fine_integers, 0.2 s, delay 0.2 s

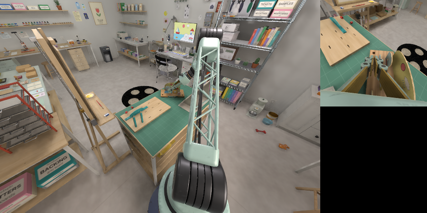R 699 -645 95, 51 48 -71, 66 -75 -2, 3. Camera 40 152 770, 53 -52 -67, -70 -72 0
69935,-64458,9522,-24999,-9327,-10086,267

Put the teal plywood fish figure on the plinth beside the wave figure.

69822,-64938,7721,-24630,-9989,-10265,0
